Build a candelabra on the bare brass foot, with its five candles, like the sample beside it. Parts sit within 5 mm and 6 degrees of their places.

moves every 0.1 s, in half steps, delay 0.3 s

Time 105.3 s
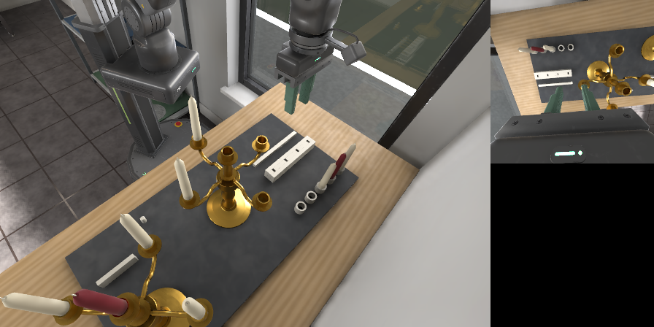C556 R531593351505600494427500432036e473523428

R579568498
R569576499496500495500
R560584498496500495500
R548590499495500497500
R535594501495500497500
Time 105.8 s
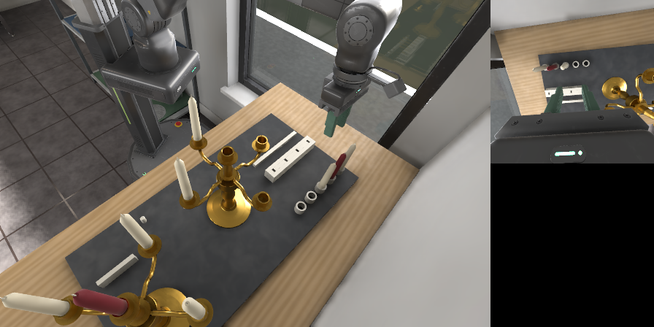C556 R559612350509599490427500432036e490538423

R519582500
R507562500499500497500
R501538503
R498518503
hold
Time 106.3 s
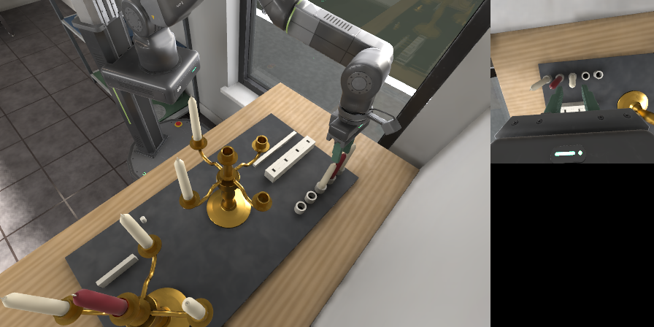C556 R569634349511599487427499432036e500552421

hold
R499498502
hold
R499502502
R497520501
R496542502
R496550502
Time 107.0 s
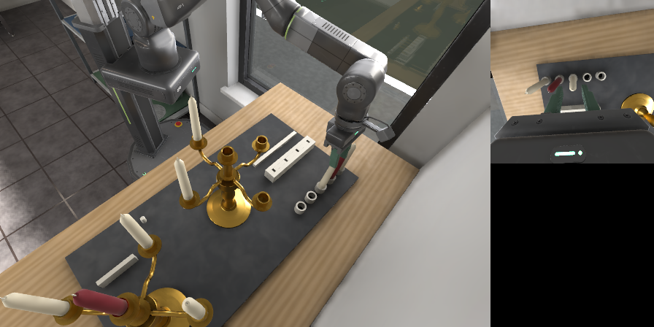C556 R569640349512598487427500432036e501554420

R499544502
R499534502
R499526502
R498512503
R498502503
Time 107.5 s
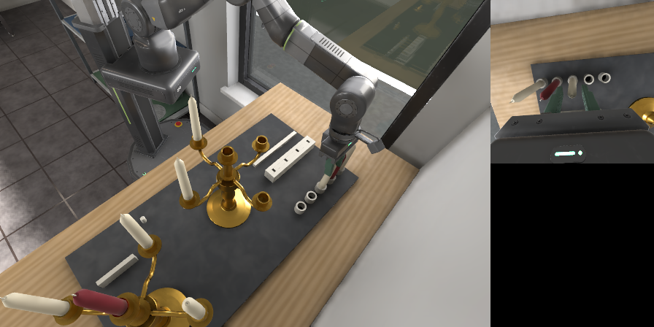C556 R569651349512599488427500432036e503558418

hold
R499498502500500500464
hold
hold
hold
hold
